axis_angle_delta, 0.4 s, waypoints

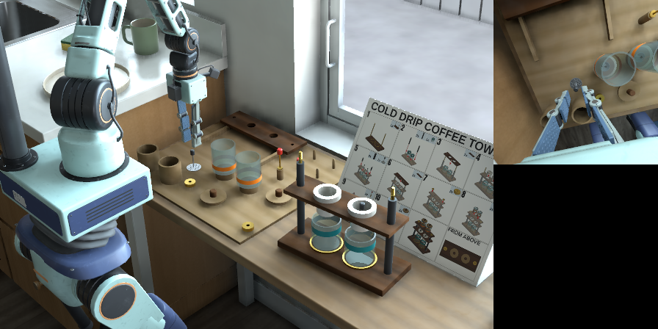R 423 167 848, 0 0 -100, 0 -100 0, 30. Base. Camera -690 -1292 1881, 57 63 -53, 73 -69 -4

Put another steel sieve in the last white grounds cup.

position: -0.1 -0.1 -2.8; rotation: 0.94 -0.29 0.16 0.1
